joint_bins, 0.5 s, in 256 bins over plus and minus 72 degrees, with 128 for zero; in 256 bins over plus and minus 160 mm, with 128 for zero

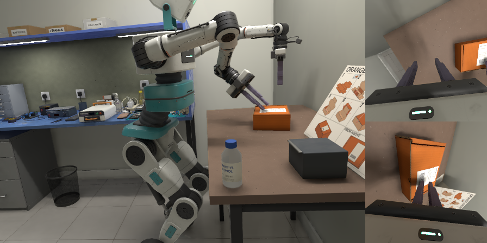R joints 104 -3 -116 110 -122 95 34, 474 -21 92, 72 -26 -64, 67 0 74, 14. L joints 113 37 -113 76 -70 86 33, 549 259 159, 0 0 -100, -3 -100 0, 60. Torso joints 270. Base. Camera 492 -1135 303, -32 92 -23, 95 31 -8

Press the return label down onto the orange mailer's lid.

125 129 125 118 124 121 121 28 128 128 128 127 128 128 128 119 128 128 128 128
